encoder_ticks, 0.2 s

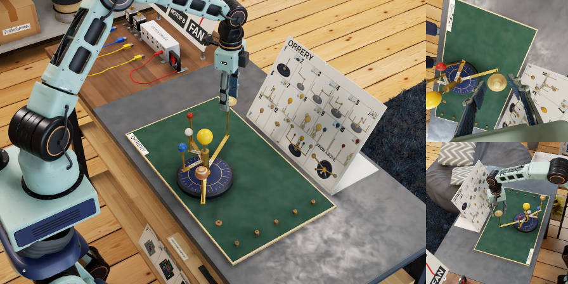R joints -25 44 -29 81 21 61 49, 597 63 179, -2 -2 -100, 83 56 -3, 60. Torso joints 409. Base. Camera -186 -1033 1242, 41 61 -68, 84 -55 1
1764,2547,1723,2971,2284,2747,2604,60,409,0,0,2048

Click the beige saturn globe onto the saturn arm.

1764,2530,1724,2968,2273,2763,2588,55,410,0,0,2048
